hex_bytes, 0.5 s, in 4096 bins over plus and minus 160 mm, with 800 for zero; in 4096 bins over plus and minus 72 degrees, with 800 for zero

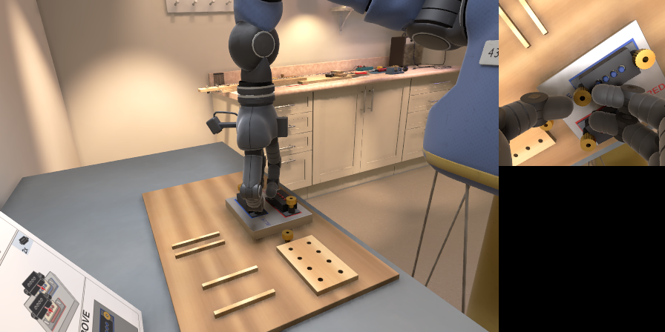R 5 262 505, -1 100 0, 24 0 97, 16, tips 0 -20 159, 15 19 160, -15 19 160. Camera 319, -2 36 93, 100 6 0

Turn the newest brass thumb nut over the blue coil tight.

8238407FE7FC7FD25BE3F800800800800800800800800800
